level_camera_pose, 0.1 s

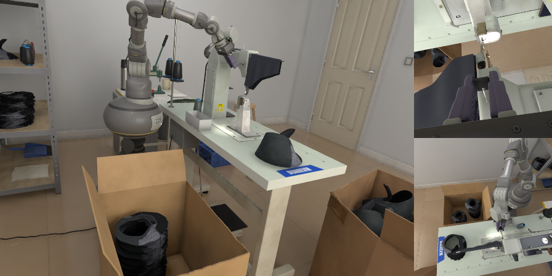R 147 127 1483, 57 76 31, -48 0 88, 20. Camera 1250, 3 34 94, 100 -10 0
R537532621557576531452500588020

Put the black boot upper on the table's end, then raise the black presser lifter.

R537530621556577530453500588000
